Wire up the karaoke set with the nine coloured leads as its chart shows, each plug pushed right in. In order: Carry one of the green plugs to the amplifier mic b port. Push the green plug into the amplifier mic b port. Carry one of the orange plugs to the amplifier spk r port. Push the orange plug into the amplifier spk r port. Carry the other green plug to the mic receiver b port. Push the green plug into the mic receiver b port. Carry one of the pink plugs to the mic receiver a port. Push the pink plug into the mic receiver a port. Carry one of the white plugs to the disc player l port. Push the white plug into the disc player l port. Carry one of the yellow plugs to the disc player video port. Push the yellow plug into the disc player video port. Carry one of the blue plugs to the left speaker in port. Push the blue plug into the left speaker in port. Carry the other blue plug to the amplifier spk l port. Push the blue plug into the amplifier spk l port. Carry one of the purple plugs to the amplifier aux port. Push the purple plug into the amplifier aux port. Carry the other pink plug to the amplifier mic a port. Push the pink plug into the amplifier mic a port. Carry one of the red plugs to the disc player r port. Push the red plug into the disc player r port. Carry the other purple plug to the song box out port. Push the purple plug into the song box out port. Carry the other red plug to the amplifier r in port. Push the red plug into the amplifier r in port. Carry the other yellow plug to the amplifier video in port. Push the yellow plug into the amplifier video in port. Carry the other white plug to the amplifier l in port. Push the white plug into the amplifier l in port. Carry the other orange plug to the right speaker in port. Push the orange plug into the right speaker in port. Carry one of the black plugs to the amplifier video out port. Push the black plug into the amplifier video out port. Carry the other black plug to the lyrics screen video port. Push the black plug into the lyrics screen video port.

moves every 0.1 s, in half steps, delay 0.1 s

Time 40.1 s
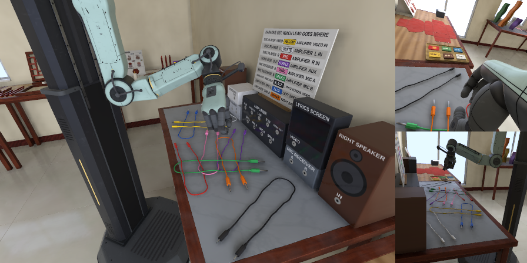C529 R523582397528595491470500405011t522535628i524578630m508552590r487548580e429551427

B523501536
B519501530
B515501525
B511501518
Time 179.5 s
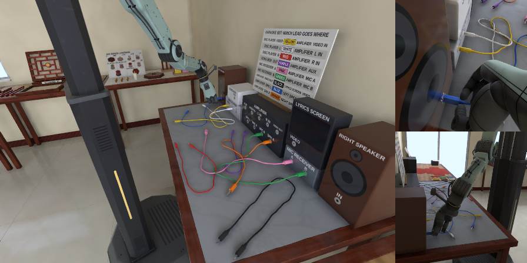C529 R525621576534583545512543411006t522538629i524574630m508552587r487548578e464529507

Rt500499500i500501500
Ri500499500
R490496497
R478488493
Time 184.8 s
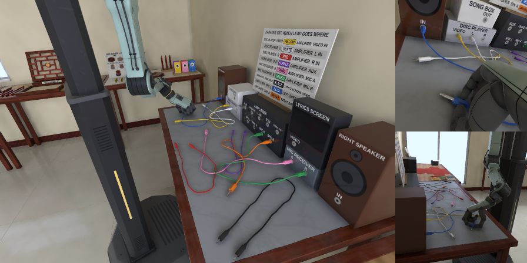C529 R475629542510595528594500467004t523539628i524571631m508552589r487548580e438550450

Rt500505498i501494497m500500499r500500499
Rt501512494i502488493m500500496r500500497
R500504500t502519491i504484489r500500496
Rt502517491m500500496
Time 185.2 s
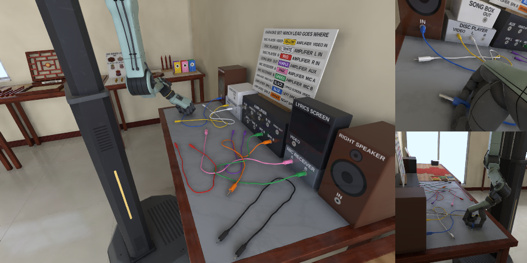C529 R475629542510595528594500467001t523540627i525568630m508553587r487548578e438551450

R500504500t502519491i503483490m500500496r500500496
Rt502518492m500500496
R502506499m500500496r500500497
Rm500500496r500501497
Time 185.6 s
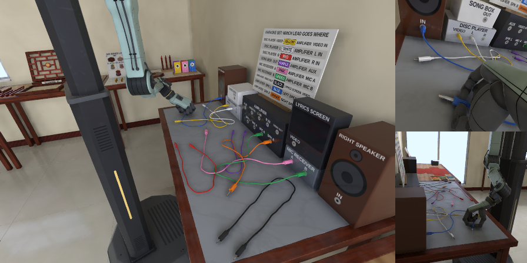C529 R475629542510595528594500467000t522541627i527568629m508553582r487548573e438551450

hold
R500506500i501483490m500500497r500501497
hold
Rt503518491m500501498r500501498
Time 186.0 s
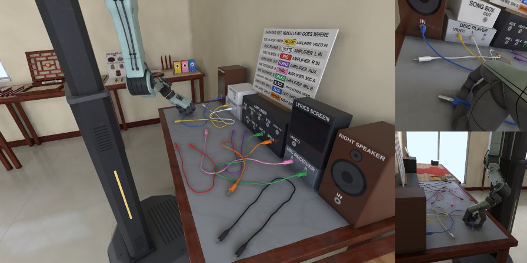C529 R475629542510595528594500467000t522541627i526568629m508553578r487549570e438551450

hold
Rm500501499r500502499
R501488497
R506468494
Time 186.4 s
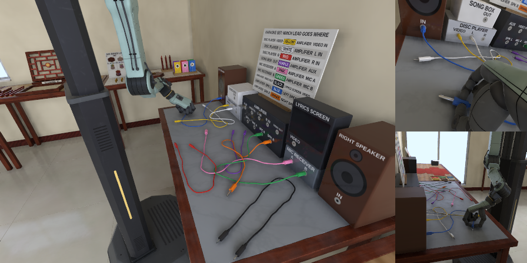C529 R475629542510596528594500467000t522541627i526568629m508554576r487551568e438551450

R516450484500506500500t503517492i502484492r500501499
R529440467500514500500t503514494i502487494m500500499
R544440451500522500500t503516492i502486492
R558454435499530498500t504518491i501484490
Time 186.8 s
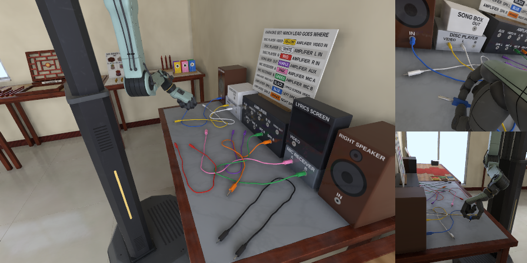C529 R480617537511596527592500460001t522541628i528567630m508554575r487552567e438550446

R566470428499534498500t504519490i501483489
R568482423497536499500m500500501
R568490423497536499500
R570494422499536498500
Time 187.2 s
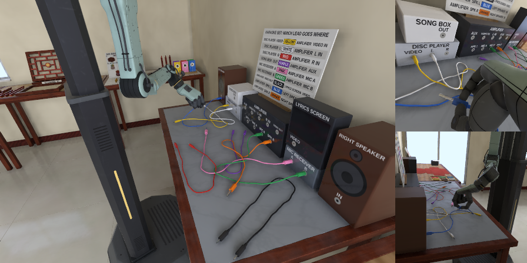C529 R495611520518596523579500438000t523541628i525567630m508554575r487552567e436550440

R570496420499536498500
R570496420497536499500
R570496422497536499500
R570494422499536498500
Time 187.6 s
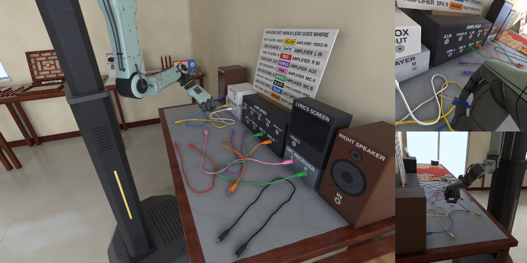C529 R510610503523596518559501420000t523541628i525567630m508554576r487552567e433550440

R570494422499536496500
R572492422497536497500
R570498429497534499500
R568510440497530499500
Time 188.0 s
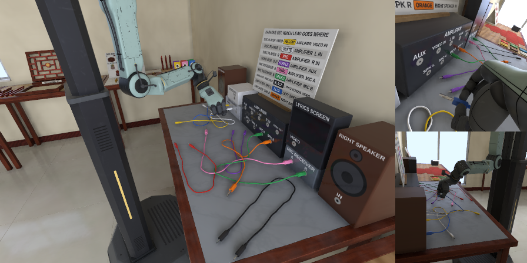C529 R526608485527596511536501407000t523541628i525567630m508554576r487552567e434550445

R561524457497524499500
R550538474497516499500
R537542489497508499500
R525536498499504498500
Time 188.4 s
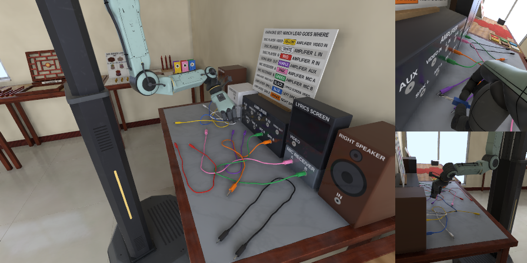C529 R538615477528596506522500402000t523541628i525567630m508554576r487552567e441550452

R513524502
R504510501499500498500
Rt503517491i503485491
Rt502513494i502489494m500501499
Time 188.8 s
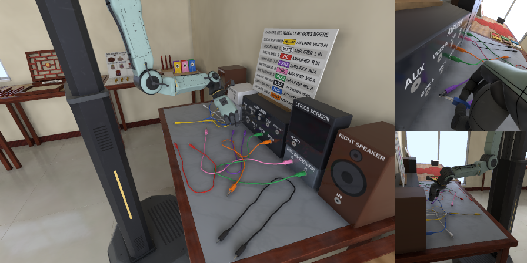C529 R541619477528596506520500402000t523541628i525567630m508554576r487552567e445550454

Rt502509496i501493496m500501498r500500499
Rt502508496m500500499
hold
R505502502r500500501
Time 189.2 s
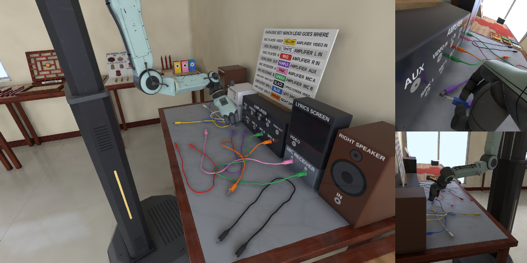C529 R541619477529596506521500402001t523541628i524568631m508555575r487552566e445550454

R515504505500502500500
R522506507
R522506507
R518502504
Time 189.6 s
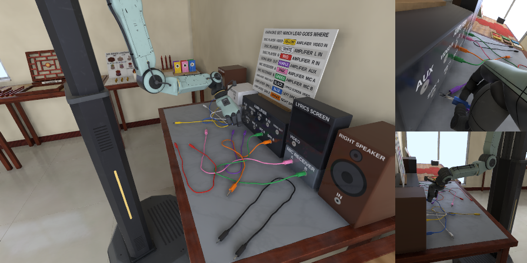C529 R544620478529596505520500402001t524541628i524568631m508554575r487552567e448550456

R511500502
R510500503
R510498503
R510498503
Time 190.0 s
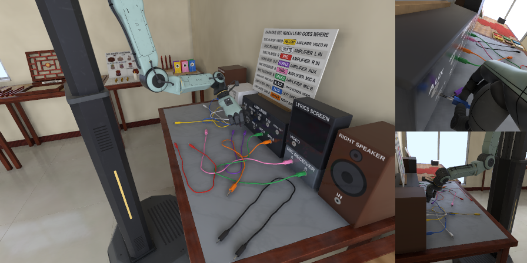C529 R547620479529596505520500402001t523541628i524568631m508554575r487552567e451549458

R509500501
R509500501
R511500502
R511500502
